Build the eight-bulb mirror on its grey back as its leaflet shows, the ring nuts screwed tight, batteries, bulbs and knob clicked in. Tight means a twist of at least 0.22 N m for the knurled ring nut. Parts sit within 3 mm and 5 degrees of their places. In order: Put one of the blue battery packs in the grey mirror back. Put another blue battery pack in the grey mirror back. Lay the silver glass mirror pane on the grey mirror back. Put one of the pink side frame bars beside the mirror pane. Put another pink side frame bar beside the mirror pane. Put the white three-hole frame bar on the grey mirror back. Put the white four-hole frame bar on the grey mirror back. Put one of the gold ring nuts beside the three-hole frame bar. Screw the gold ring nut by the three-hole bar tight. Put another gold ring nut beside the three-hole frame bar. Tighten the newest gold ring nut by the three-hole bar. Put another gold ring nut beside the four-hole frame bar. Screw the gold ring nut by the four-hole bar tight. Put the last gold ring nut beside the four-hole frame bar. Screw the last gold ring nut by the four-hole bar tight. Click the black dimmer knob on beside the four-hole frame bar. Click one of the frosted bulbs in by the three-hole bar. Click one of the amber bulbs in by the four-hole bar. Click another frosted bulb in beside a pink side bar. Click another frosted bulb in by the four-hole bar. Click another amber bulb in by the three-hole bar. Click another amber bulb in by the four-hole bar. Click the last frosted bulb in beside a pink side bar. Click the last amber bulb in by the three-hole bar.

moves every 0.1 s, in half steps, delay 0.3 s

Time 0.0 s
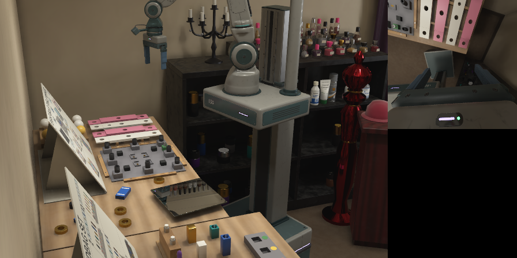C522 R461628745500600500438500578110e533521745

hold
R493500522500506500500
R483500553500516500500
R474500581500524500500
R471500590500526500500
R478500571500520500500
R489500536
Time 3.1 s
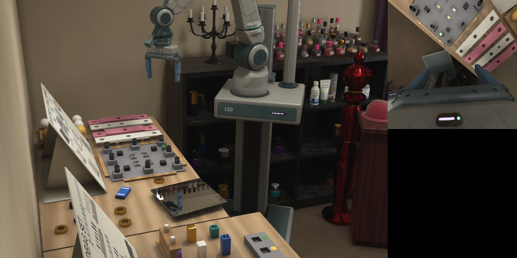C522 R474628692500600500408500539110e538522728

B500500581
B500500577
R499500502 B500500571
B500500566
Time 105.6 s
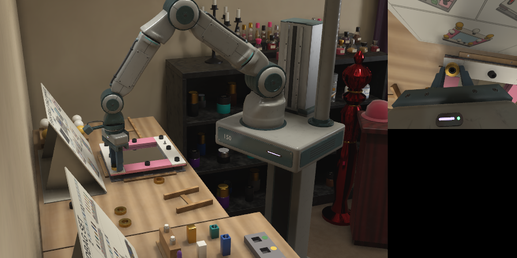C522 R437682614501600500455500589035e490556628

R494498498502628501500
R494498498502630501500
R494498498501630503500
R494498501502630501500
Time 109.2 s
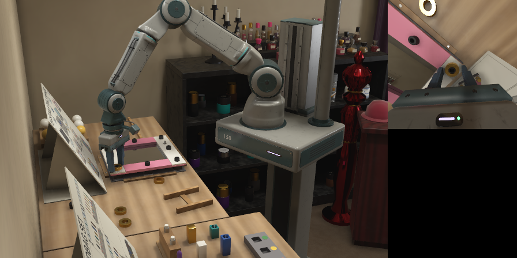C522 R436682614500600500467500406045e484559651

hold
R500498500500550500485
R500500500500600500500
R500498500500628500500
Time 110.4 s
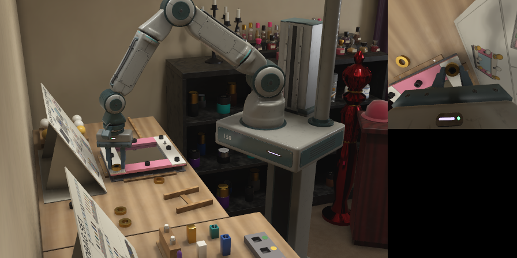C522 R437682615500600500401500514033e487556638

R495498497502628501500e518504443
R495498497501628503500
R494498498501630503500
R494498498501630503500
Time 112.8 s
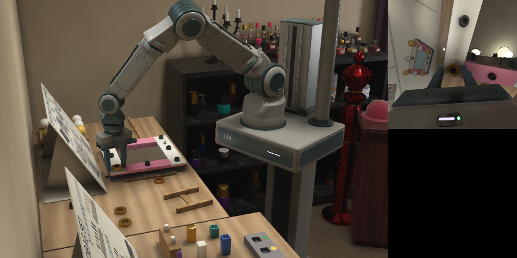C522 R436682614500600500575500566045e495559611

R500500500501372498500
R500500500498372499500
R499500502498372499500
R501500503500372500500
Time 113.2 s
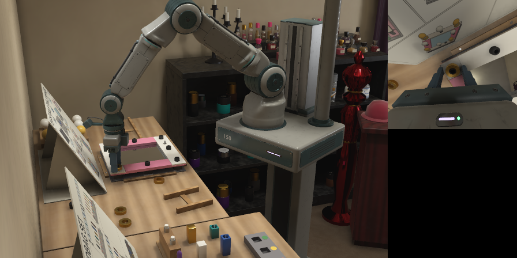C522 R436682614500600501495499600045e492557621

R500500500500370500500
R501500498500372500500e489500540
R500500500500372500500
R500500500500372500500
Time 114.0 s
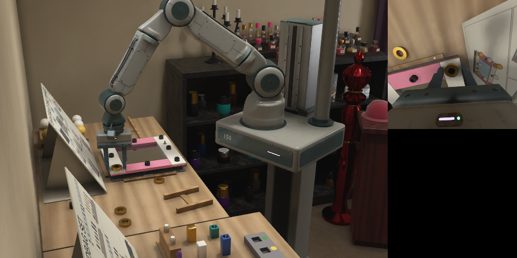C522 R436682614500600500404500473045e487556639

R500500500500380500500
R501500498500420500500
hold
hold
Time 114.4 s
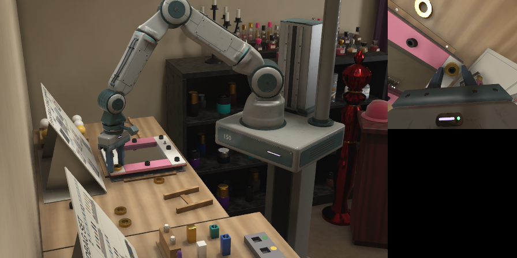C522 R436682614500600500461500408045e484559649

hold
hold
R499500502500548500482
R500500500500596500500
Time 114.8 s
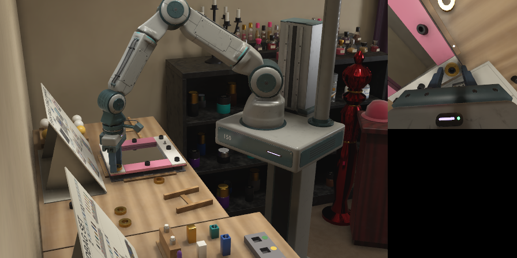C522 R436682614500600500484500401045e483560653

R501500498500622500500
R501500498500624500500
R499500497500624500500
R499500497502624501500
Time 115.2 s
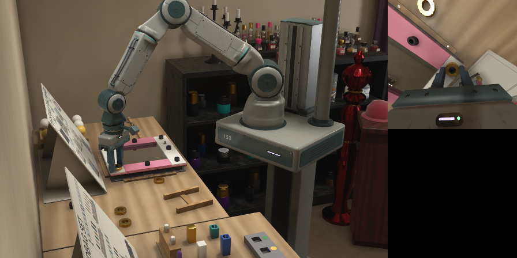C522 R436682614500600500446500416035e484559650

R499500497502624501500
R498498496500624500500
R498498496500624500500
R495498497500624500500
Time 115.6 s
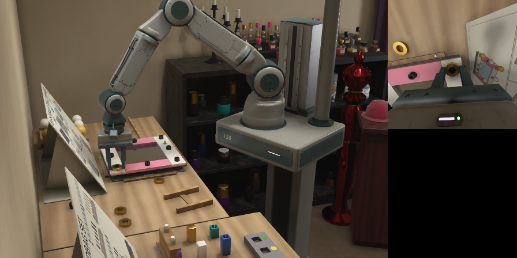C522 R437682615500600500401500487035e486556641

R495498497500624500500
R495498497499624502500
R495498497499624502500
R495498497501624503500
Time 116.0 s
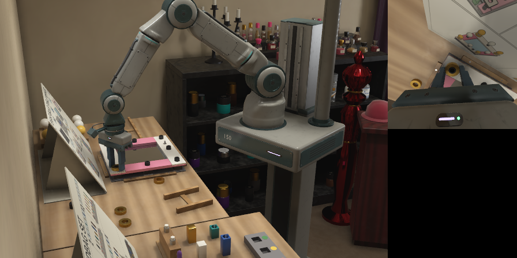C522 R437682615501600500425500567035e489556631

R494498498502624501500
R494498498502624501500
R494498498502624501500
R494498498503624502500
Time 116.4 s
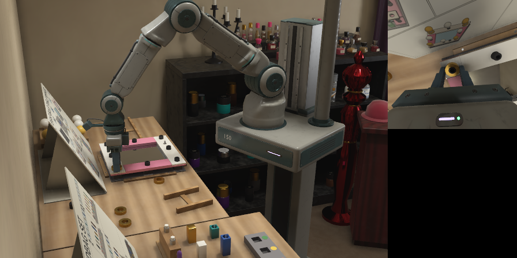C522 R437682614501600500502500600035e492556622

R493498500503624502500
R494498501502624501500
R494498501502624501500
R496498500502624501500
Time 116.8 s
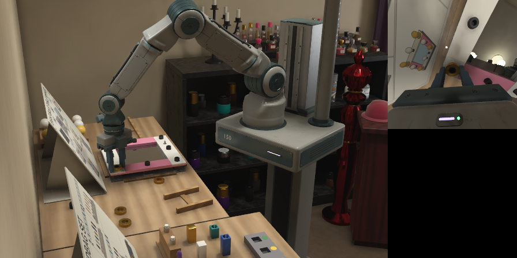C522 R437682614501600500577499564035e494559613

R497498501502624501500e517528447
R497498501502626501500
R497498501502624501500
R497498501502616501500
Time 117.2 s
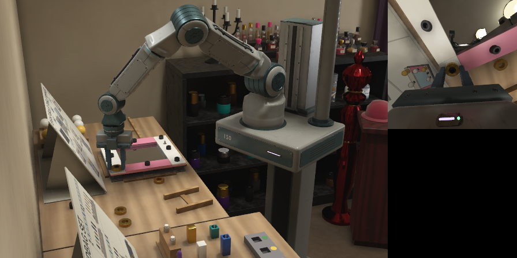C522 R437683614501600500599499483035e497562604

R500500500500496500500
hold
hold
hold
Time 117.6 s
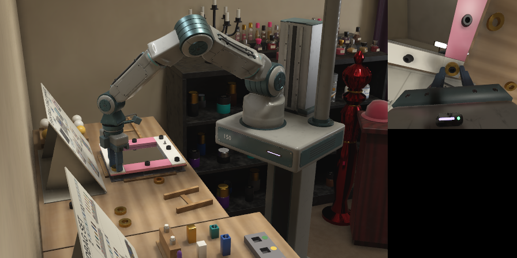C522 R436682614501600500558500419035e500568595

hold
R502500501500500500513
hold
hold
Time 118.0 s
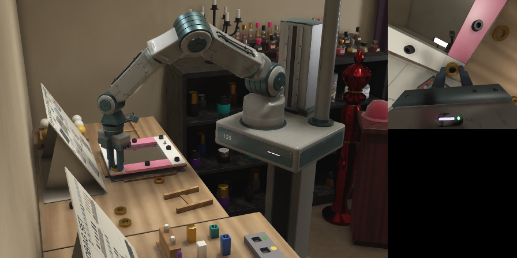C522 R436682614501600500578499437033e499566598

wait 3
R500478500
R499458497500494500500
R503450481500460500500
R509458460500422500500
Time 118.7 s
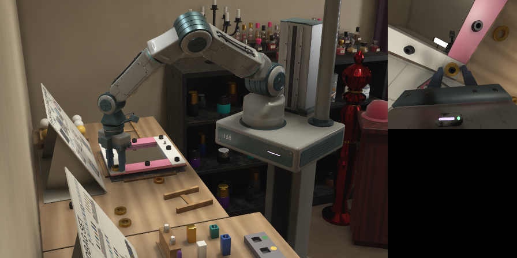C522 R437682614501600500578499437046e499566598

R512472441500400500500
R514486433500394500500
R514500430500394500500
R512506429500396500500
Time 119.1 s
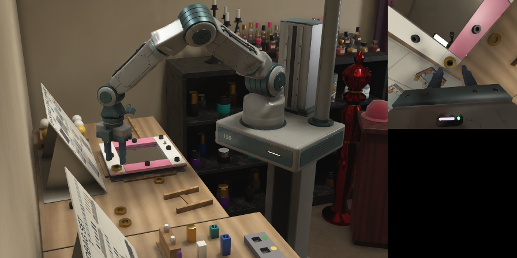C522 R437674611501600500591499459046e503560599

R513508428500396500500
R515510429500396500500
R515512429500396500500
R514514430500396500500
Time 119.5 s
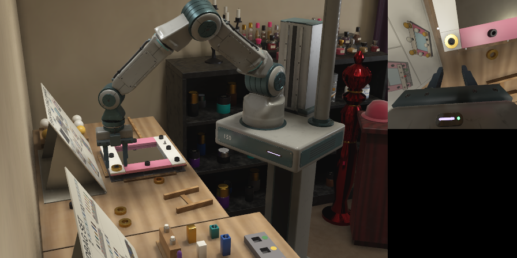C522 R440673597501600500595499531046e505557600

R514514430500394500500
R514516430500394500500
R514516430498396499500
R514518430498396499500
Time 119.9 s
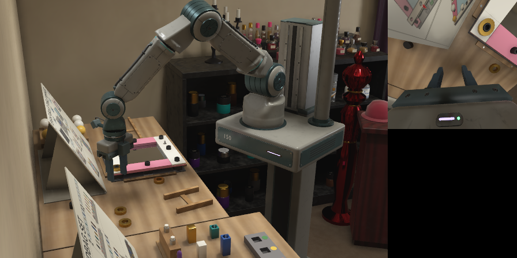C522 R443675582500600501550499587046e505558600

R513518432500396500500
R512516437500404500500
R510510459500438500500
hold
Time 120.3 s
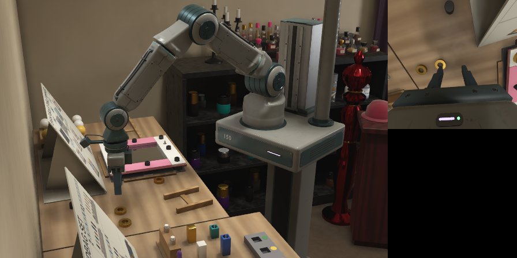C522 R445678568500600500479500598046e502561599

R500500500500496500500
hold
hold
R502522504
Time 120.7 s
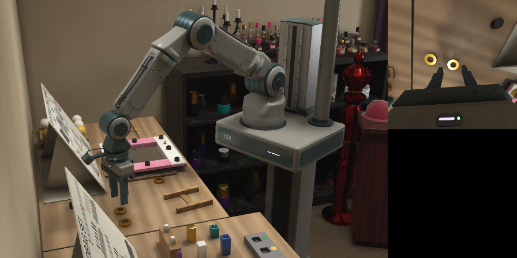C522 R447681559500600500437500578046e500564598

R503542507
R501552506
R501542503
R502526501
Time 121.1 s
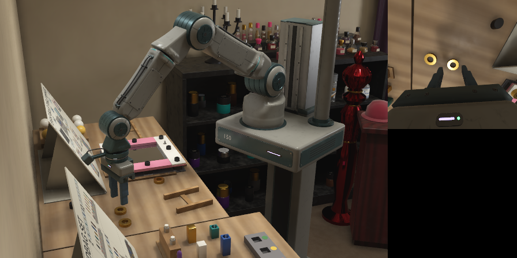C522 R447682560500600500437500578046e500565598

R500512500
hold
hold
R502500501500500500460
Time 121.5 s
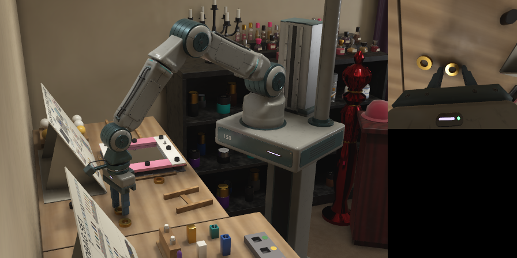C522 R447690561500600500437500578046e498570596

R502500501500500500460
R500500500500500500467
hold
hold
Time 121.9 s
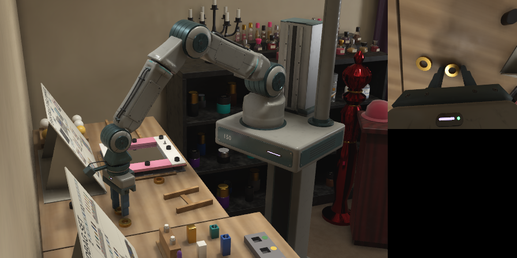C522 R447691560500600500437500578033e497570596

hold
R500488500
R498474506500496500500
R491456537500476500500
R480448575498454499500
R470452609498438499500
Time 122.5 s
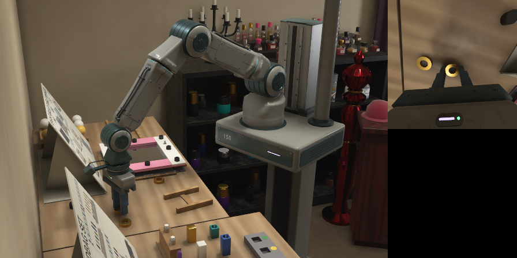C522 R447690560500600500437500578032e498570596

R467464626500432500500
R467474633500428500500
R466480635500428500500e476472596
R465484637501428498500
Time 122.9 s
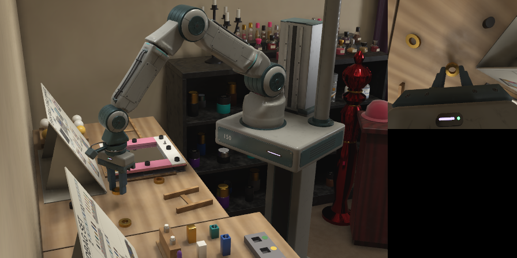C522 R443680576500600499415500553032e496561608

R466486635501428498500
R466488635501428498500
R465488637500428500500
R465490637500428500500
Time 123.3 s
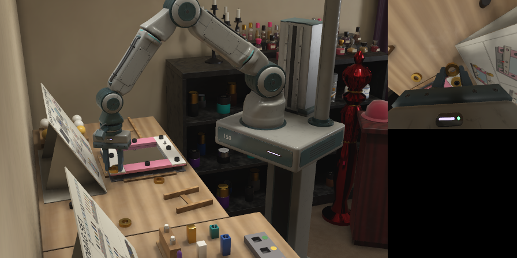C522 R436676603501600500400501506032e491555628

R465490637500428500500
R466492638500428500500
R467492633499430502500
R470494625500434500500
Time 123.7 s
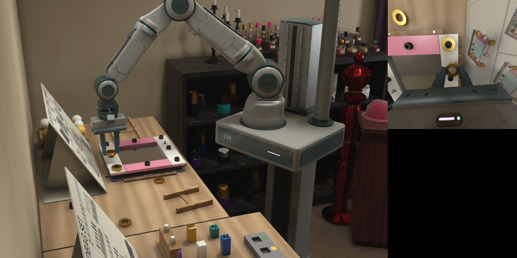C522 R429674631501600500410501457032e488554649

R473496609500442500500
R483498567500464500500
R494500525500484500500
hold
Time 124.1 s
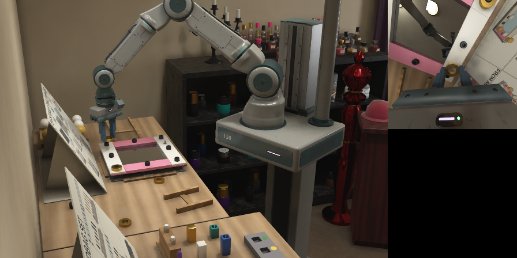C522 R423673657501600500439501420032e487557669

R499500497
hold
R496508502
R491524506
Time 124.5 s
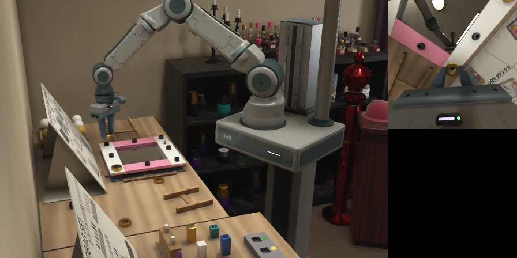C522 R421673662501600500449501414032e487559675

R487534509
R492530505
R497520501
R501514498
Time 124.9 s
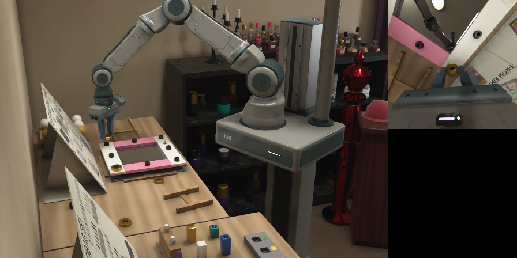C522 R420676663501600500449501414032e486560676

R500514500
R500514500
R501512498
hold
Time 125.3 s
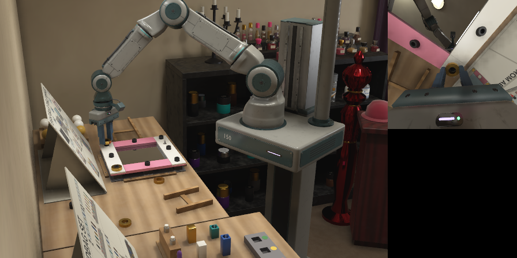C522 R419680664501600500449501414032e484564676

R500506500
hold
hold
R500500500
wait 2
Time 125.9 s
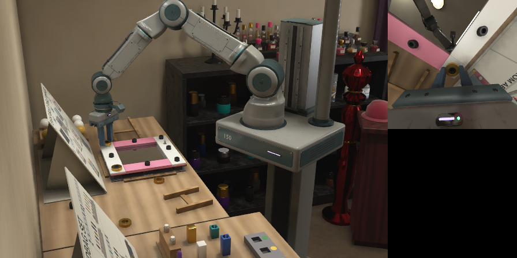C522 R419681664501600500449501414032e483565676

hold
R500504500500550500508
R500506500502600501500
R500506500502628501500
R500506500502630501500
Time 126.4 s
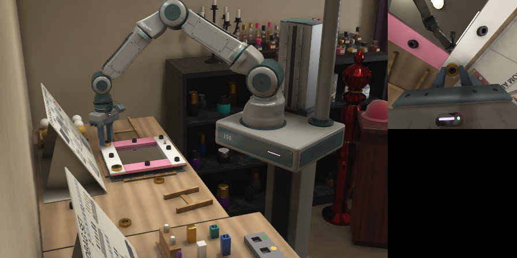C522 R419681664501600500449501414032e484565676

R500506500500632500500
R498506499500632500500
R498506499500630500500
R498506499500630500500
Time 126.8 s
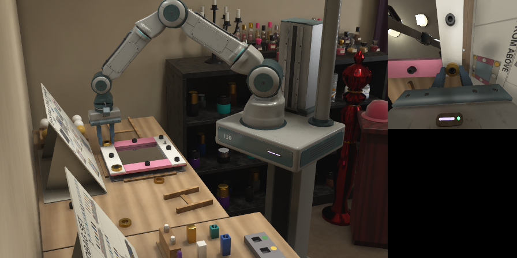C522 R419681664500600500404500473033e483563668

R498506499500630500500
R498504499502630501500
R497504498502630501500
R497504498500632500500
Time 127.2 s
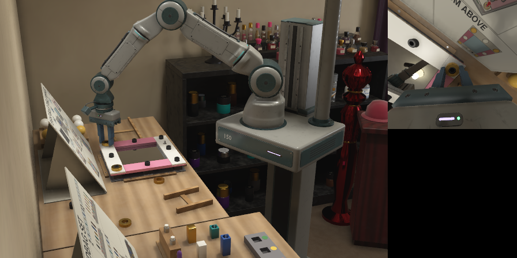C522 R419681664501600499419501559033e482562659

R496504500500632500500
R496504500500630500500
R496504500502630501500
R497504501502630501500
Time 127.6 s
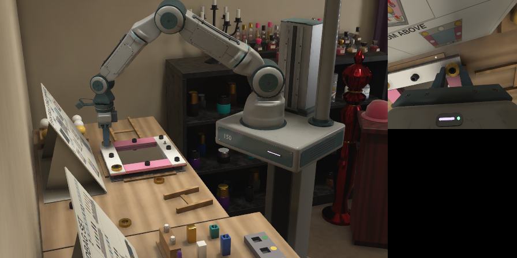C522 R420681664500600500495500600033e481563650

R497504501502632501500
R497504501502632501500
R497504501502630501500
R497504501502630501500
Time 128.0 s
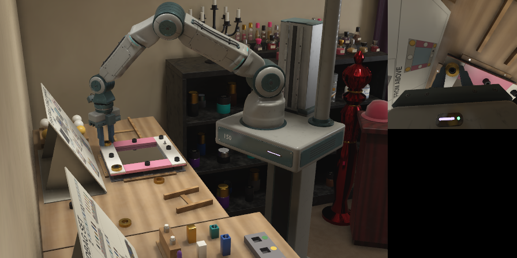C522 R420681664500600500575500566033e480565640

R497504501500630500500
R498504499502630501500
R498504499502630501500e497534453
R498504499502614501500
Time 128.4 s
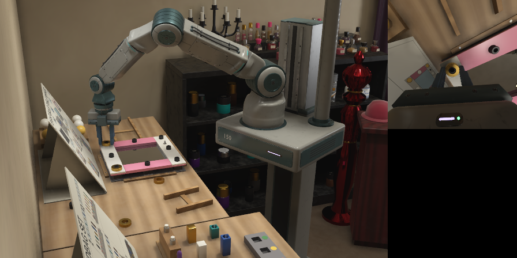C522 R419682664501600500598499482033e480569631

R498502499502532501500
R500504500500440500512
R500504500500384500500
R500500500500372500500
